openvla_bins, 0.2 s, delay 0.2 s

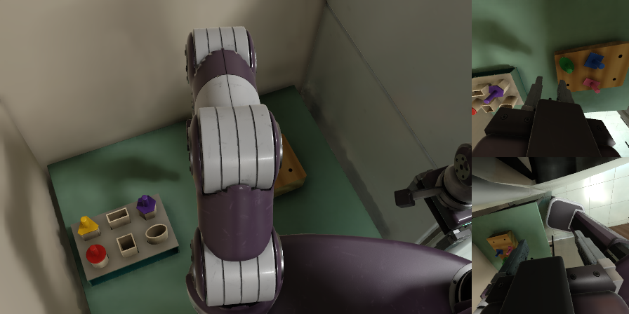R 337 114 938, -5 47 88, 35 83 -43, 94. L -59 0 1168, -6 48 88, 100 -4 9, 32. Base. Camera 1175, 5 -47 -88

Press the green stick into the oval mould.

128 128 128 128 128 128 255 133 127 133 129 131 133 88 128 128 128
